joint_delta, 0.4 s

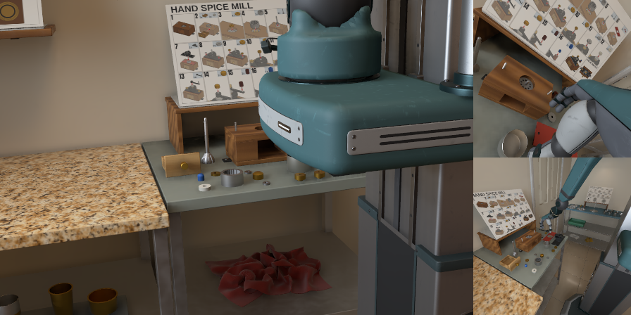R joints 104 37 114 -8 0, -60 -540 1006, 0 0 -100, -24 -97 0, 74, tips 15 2 124, 21 91 125, 4 92 125. Torso joints 772. Base. Camera 344 767 1273, -18 -94 -28, -98 20 -5

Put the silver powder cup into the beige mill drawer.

R500495500505500501t500500500i500500500m500500500 T457 B500500500
